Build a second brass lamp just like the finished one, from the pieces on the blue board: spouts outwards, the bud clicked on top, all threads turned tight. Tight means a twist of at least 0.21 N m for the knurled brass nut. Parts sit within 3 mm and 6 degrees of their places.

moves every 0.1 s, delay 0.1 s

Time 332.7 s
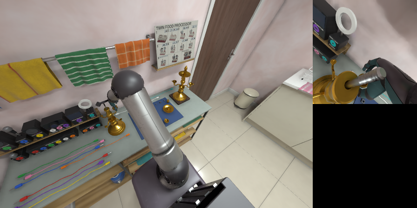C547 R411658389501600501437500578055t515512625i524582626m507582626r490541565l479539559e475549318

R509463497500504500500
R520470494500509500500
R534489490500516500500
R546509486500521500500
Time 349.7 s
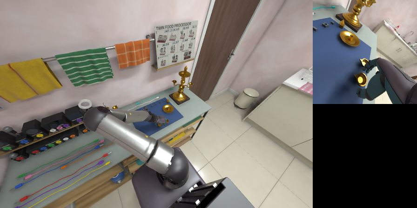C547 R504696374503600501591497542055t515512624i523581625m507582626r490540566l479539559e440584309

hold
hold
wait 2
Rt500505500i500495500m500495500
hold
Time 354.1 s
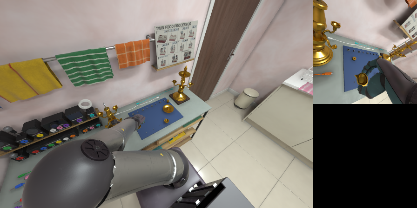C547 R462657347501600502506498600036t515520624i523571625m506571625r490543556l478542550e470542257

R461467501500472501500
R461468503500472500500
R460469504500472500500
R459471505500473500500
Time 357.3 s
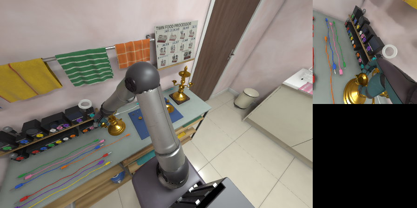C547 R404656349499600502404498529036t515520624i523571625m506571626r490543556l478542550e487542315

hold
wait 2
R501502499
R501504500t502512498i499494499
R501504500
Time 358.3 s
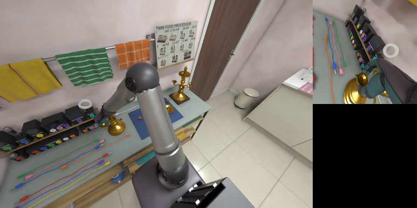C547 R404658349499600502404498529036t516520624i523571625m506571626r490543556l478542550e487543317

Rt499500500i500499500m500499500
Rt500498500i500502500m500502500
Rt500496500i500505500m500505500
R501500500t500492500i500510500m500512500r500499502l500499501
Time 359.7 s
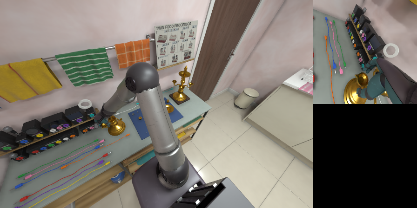C547 R404659349499600502404498529054t515512624i523581625m506582626r490541565l479539559e487543317

R502493499
R502483499
R509474499500503500500
R521471498500510500500
R535474497500517500500
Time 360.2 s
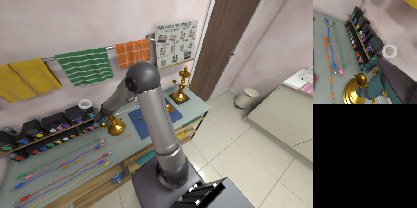C547 R404655349499600502404498529054t515512624i523581625m506582626r490541566l479539559e488541314

R545480496500522500500
R550485495500525500500
R552487495500527500500
R551489495500526500500
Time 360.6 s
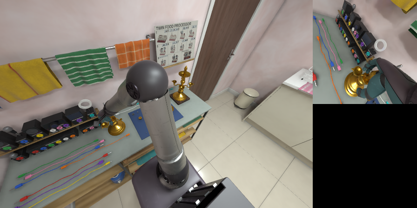C547 R415648348499600502412498547054t515512624i523581625m506582626r490541566l479539559e492534301

R547489496500524500500
R543490497500522500500
R541492497500520500500
R539493497500520500500e507497463
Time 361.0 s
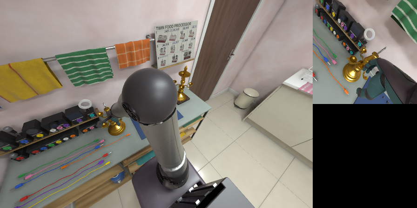C547 R431645347500600502429498571054t515512624i523581625m506582626r490541566l479539559e495530281

R539493497500519500500
R541494499500521500500
R544495500500523500500
R546498503500525500500e496504465
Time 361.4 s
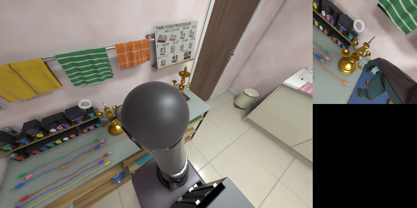C547 R441643346500600502443498582054t515512624i523581625m506582626r490541566l479539559e497530274

R547501506501526500500
R548507510501526500500
R547514515501527500500
R545520518500527500500
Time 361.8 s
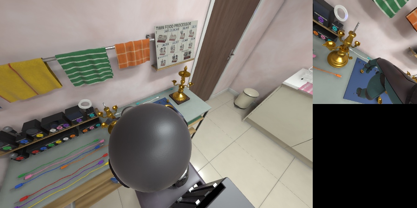C547 R455643347500600502467498594054t515512624i523581625m506582626r490541566l479539559e495531264

R543524521500527500500
R542526522500527500500
R542528522500527500500
R541528522500527500500
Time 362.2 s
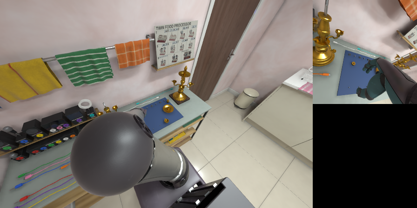C547 R468650353501600502494498600054t515512624i523581625m506582626r490541566l479539559e482535265

R541529523500527500500
R540529523500527500500
R541529523501527500500
R541529522501527500500
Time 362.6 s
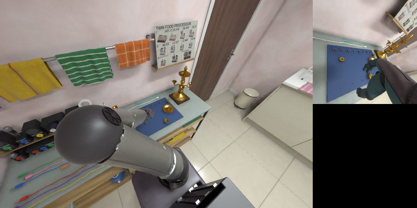C547 R480659360501600502523498597054t515512624i523581625m506582626r490541566l479539559e468541274

R541528522501527500500
R540528522500527500500
R540528522500527500500
R540529522500527500500
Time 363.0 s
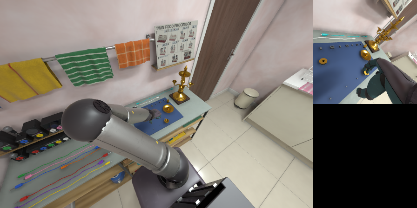C547 R494668368502600502553498585054t515512624i523581625m506582626r490541566l479539559e454553291

R541529522500527500500
R541529522500527500500
R541528522501527500500
R540529522501527500500
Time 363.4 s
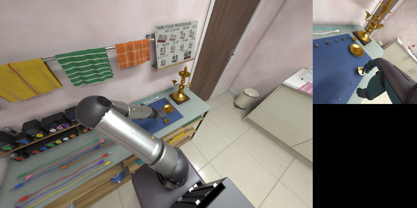C547 R504676374502600501572498569054t515512624i523581625m506582626r490541566l479539559e450562302

R538529521501526500500
R532529518500522500500
R525528513500516500500
R516522507500510500500
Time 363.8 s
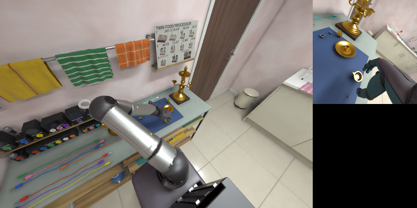C547 R515685381502600501588497547054t515512624i523581625m506582626r490541566l479539559e447576316

hold
R504506501
hold
hold
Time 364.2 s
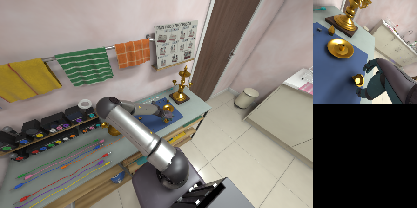C547 R519691383502600501592497539054t515512624i523581625m506582626r490541566l479539559e447582321

hold
R501506500500498500500
R501512500500496500500
R501516500500496500500
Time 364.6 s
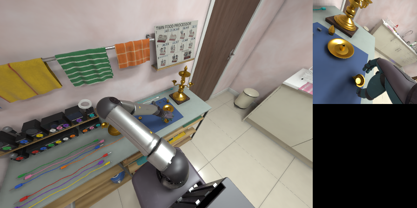C547 R519692383503600501592497539054t515512624i523581625m506582626r490541566l479539559e447582322

R501515500
R501510499
R501505499500499500500
R501502499
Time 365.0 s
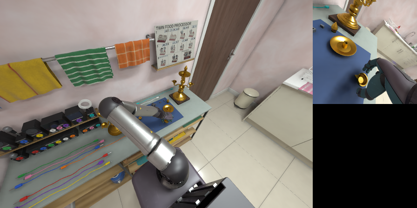C547 R519696383503600501591497542054t515512624i523581625m506582626r490541566l479539559e448585324

hold
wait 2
Rt500505500i500495500m500494499
hold
Ri500495500m500494500
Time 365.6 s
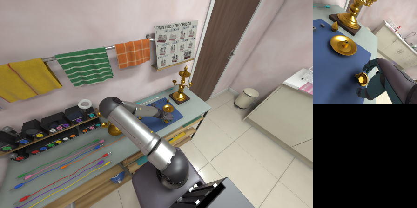C547 R519696383503600501590497543052t515513624i523580625m506580626r490541566l479539559e448585324

Rt499504500i500495500m500495500
Rt499504500i500495500m500495500
Rt500504500i500495500m500495500
Rt500504500i500495500m500495500
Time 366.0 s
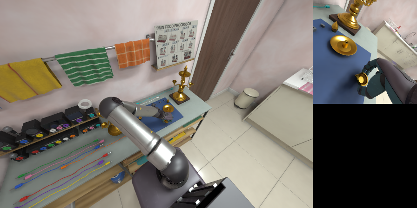C547 R519696383503600501590497543038t515519625i523573625m506572625r490541566l479539559e448585324

Rt500503500i500499500m500499500
Rt501507499i500498500m500498499r500500498l500500499
Rt501512498i500496499m500496498r500500497l501500497
Rm500495498
Rt501513497i499493498m500493498r500500497l501501497
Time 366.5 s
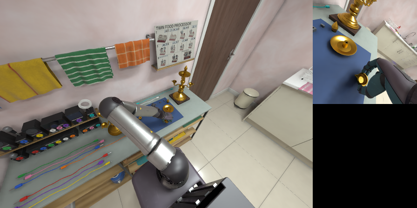C547 R519696383503600501590497543036t515521625i524572626m507572625r490541564l479539558e448585324

Ri499493499r500500497l501501497
hold
Rr500500497l500500498
hold
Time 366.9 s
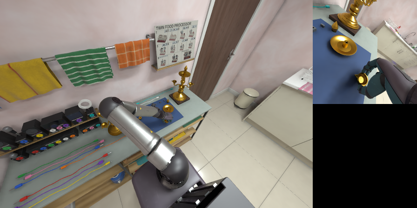C547 R519696383503600501590497543036t515521624i524572626m507571625r490541560l479540554e448585324

Rr500501497l500500498
R501496499
R501491499
R501482499t500512498r499501498l500501499
R500474500
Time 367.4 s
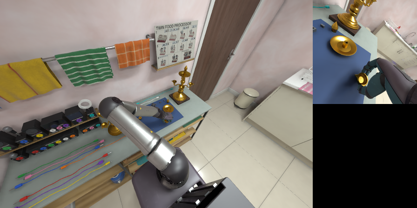C547 R519696383503600501590497543036t515521624i524572626m507571625r490541557l479540552e448584324

R495467499500495500500
R488462497500488500500
R481460495500482500500r500501499l500501499
R475461494500477500500
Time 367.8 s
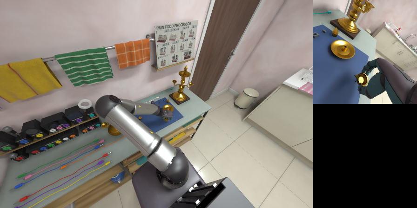C547 R518687383503600501589497546036t515521624i524571626m507571625r490542556l478541551e448577319

R472463493500475500500
R471464493500474500500
R471465493500473501500
R471465493500473501500
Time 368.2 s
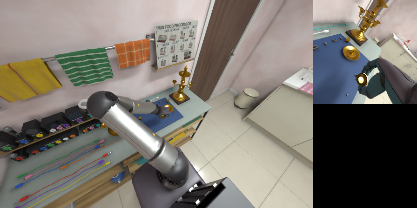C547 R510675381503600502575497567036t515521624i524571626m507571625r490543555l478542550e452563309

R471465493500473501500
R471464493500473500500
R471464493500473500500
R472464494500473500500
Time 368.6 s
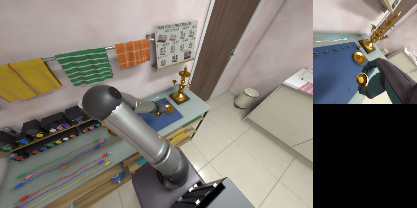C547 R500665379502600502553498585036t515521624i524571626m507571625r490543555l478542550e462549299

R472465493500474501500
R472465493500474501500t502513498
R471464493500474501500
R471464493500473500500
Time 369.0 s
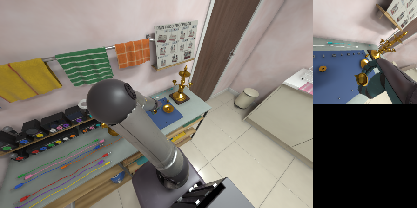C547 R490652377501600502523498597036t515521624i524571626m507571625r490543555l478542550e479536288

R472465493500473500500
R472467494500473500500
R473470494500473501500
R474472494500473501500
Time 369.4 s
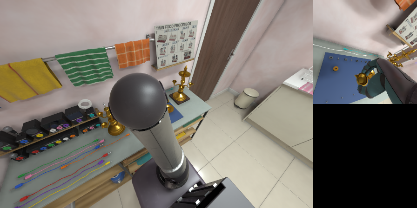C547 R481642375500600502495498600036t515521625i524571626m507571625r490543555l478542550e496530283

R476476494500473501500
R478481495501474501500
R479486495501473500500
R480491495501473500500
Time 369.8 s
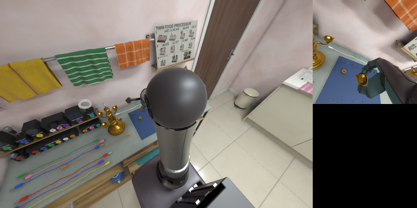C547 R474636374499600502471498596036t515521625i524571626m507571625r490543555l478542550e505528283

R481496495500473500500
R482499496500473501500
R483501497500473501500
R483503497500472501500
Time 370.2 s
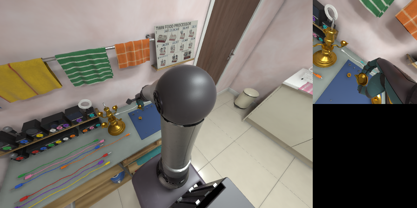C547 R468634372499600502446498584036t515521625i524571626m507571625r490543555l478542550e508528285

R484503497501472501500
R484503496501472501500
R485503496500473501500
R484503496500473501500
